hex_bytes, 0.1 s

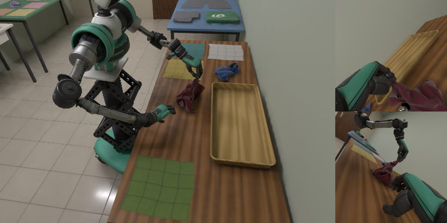R -37 829 904, 35 85 40, 56 -53 64, 49, tips 15 15 124, 21 79 126, 4 79 126, -13 80 122, -27 82 109. L 136 718 1101, 21 97 -11, -84 24 49, 0, tips 15 -57 117, 25 -59 126, 4 -52 124, -12 -50 121, -28 -52 110. Base. Camera 1680, -2 66 75, 100 3 0

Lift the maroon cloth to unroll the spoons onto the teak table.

8008008008008008007D08008008008008008008008008008008008008008008008107BD7EA8197F97F3FFF800800800800800800800800800800800800800800800800800800
